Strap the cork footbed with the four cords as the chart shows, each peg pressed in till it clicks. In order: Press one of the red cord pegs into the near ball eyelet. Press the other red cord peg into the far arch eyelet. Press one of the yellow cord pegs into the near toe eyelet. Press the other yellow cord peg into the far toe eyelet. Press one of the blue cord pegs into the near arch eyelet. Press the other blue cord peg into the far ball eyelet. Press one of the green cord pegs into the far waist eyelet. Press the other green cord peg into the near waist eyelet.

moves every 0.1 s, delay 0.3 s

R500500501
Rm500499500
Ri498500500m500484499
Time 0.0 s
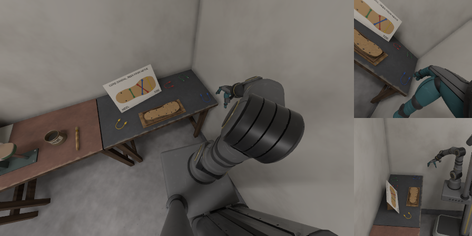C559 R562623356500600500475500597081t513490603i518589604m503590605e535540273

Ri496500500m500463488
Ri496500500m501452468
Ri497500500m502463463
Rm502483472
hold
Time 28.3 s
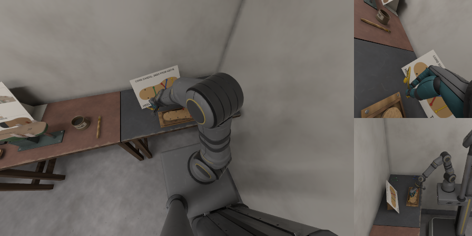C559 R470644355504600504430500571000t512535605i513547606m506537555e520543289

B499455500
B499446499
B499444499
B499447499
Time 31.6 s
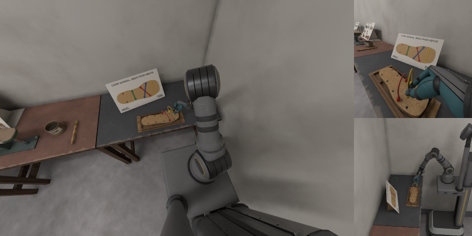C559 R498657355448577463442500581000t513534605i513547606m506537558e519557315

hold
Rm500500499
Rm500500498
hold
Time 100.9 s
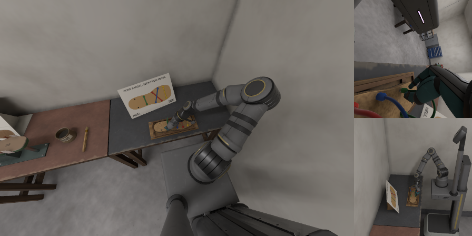C559 R489668336469590530429499429003t513528604i513550605m506536562e568568315

Rt500504500i500498499
Rt500506500
Rt501505498i501493498
Rt501507497i502490497m500500498
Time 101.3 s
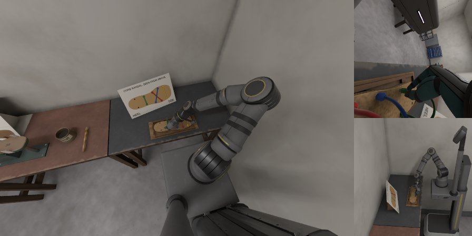C559 R489668336469590530429499429000t513532605i514546606m506536562e568568315

Ri502489497
Rm500500498
Rm500500498
R500501501
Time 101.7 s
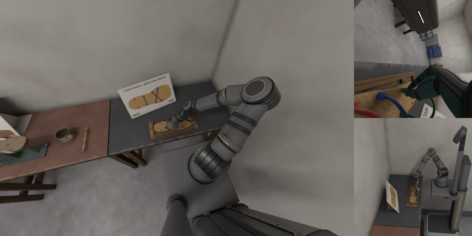C559 R489668336469590530429499429000t513533605i514545606m506536562e568568315

R500503502m500500498
R501504502
R501505502
R501506501
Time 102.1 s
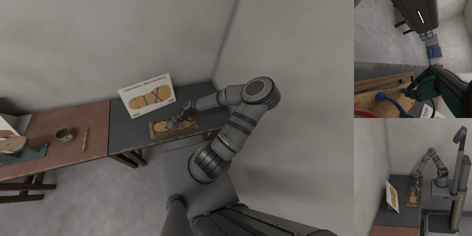C559 R489668336469590530429499429000t513532605i514544606m506536559e568568315

R501507501
R501508501
R500509502
R500510503
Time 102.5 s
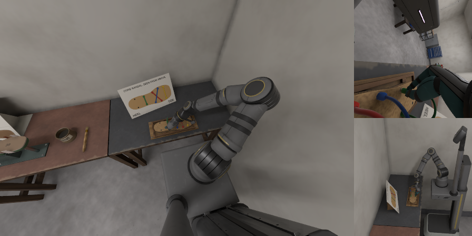C559 R489668336469590530429499429000t511532604i514544606m506536558e568569316

R500510503
hold
hold
hold
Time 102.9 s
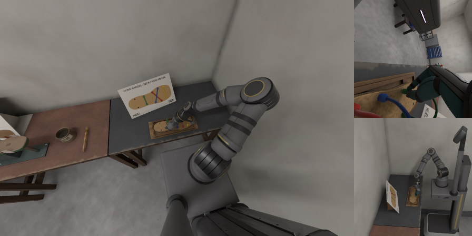C559 R489669336468590530430499429000t509533604i514544606m506536558e568569317

R500503503t505506499i501493498
R500499501t505499500i500500499m500500502
R500498501t505492501i499508500m500500504
R500496501t504490500i499513500
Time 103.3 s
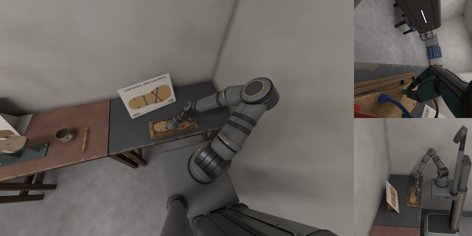C559 R489669336468590530430499429000t508533604i514544606m506536558e568570317

R502490499t502491500i498515499
R504482497t500495500i499508499
R506476494t500498500i500501499
R507475494i500498500
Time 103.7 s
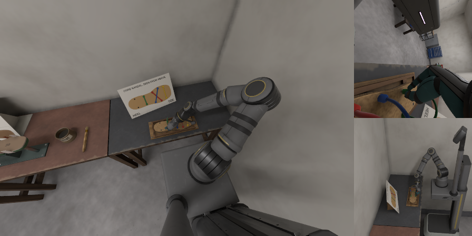C559 R489668335469590530429499429002t512528604i513549606m506536561e568568315

R506482496
R503491498501500500500
hold
hold
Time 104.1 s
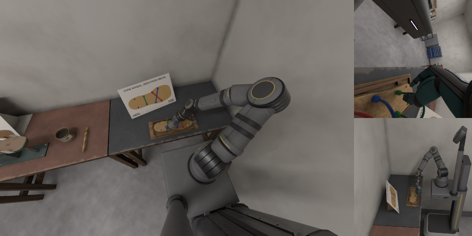C559 R491661333469590531429500429011t513523604i513556605m506536562e569563309

hold
R498508503
R496516505
R494520506
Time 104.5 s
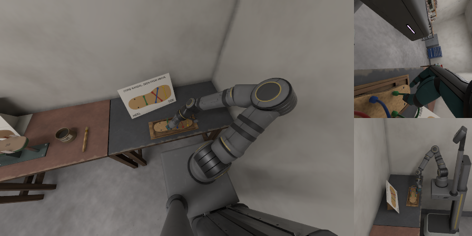C559 R492659333469590531429500429010t513523604i513556605m506536562e569561306

R495519506499500499500
R496516505
R497512505
R498507503500500500500
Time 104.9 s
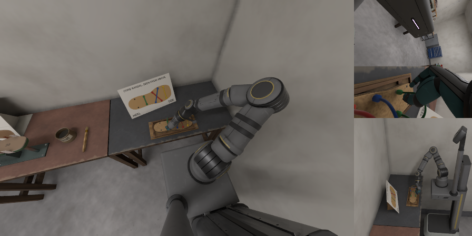C559 R490664334469590531429500429010t513523604i513556605m506536562e569565310

hold
hold
hold
Rt500504500i501495500
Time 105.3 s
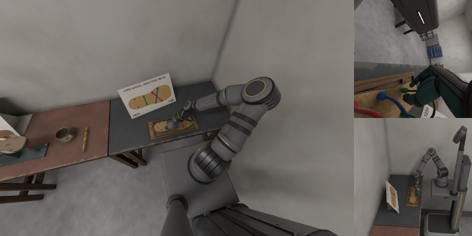C559 R489668336469590530429500429010t513523604i513556605m506536562e568568315

hold
Rt500504500
Rt500504500i500495500
Rt500504500i500495500
Ri500495500
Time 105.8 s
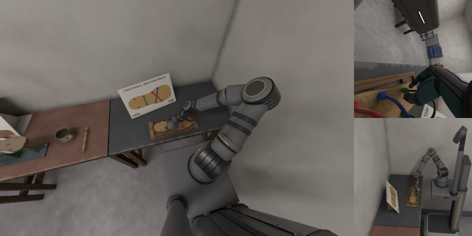C559 R489668336469590531429500429005t513526604i513552605m506536562e568568315

Rt500504500i501495500
Rt500504500i501495499
Rt500504500i500499499
Rt500504500
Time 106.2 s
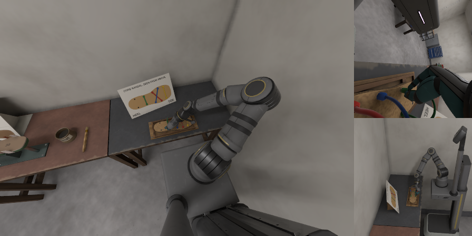C559 R489668336469590531429500429000t513530604i513547606m506536562e568568315

Rt500505500
Rt500502500
Rt501507498i502492498
Rm500500498
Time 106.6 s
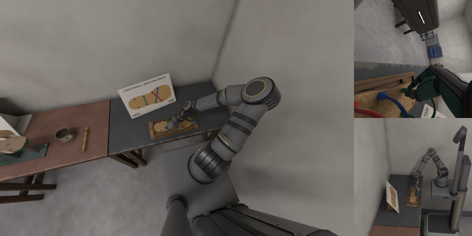C559 R489668336469590531429500429000t513533605i513547605m506536562e568568315

Rt501506497
Rt501507497i501492497m500500498
Rm500500498
hold
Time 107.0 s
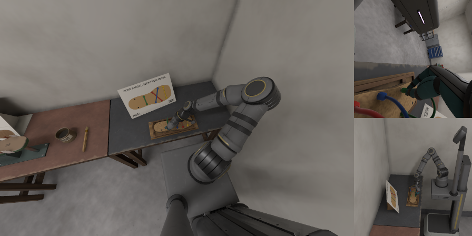C559 R489668336469590531429500429000t513535605i515546606m506536561e568568315

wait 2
R502500500
R502501500
R502502500
R501503501
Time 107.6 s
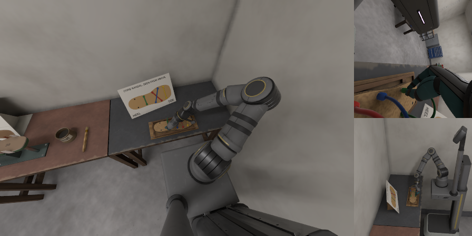C559 R489668336469590531429500429000t513534604i515545605m506536559e568568315

R501504501t501507498
R501505501m500500499
R501507501500500500500
R501508502
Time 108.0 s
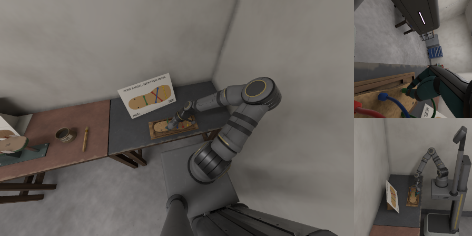C559 R490668335469590531429500429000t512534604i514545605m506536559e568568315

R501508503
R500508503
R500507503
hold
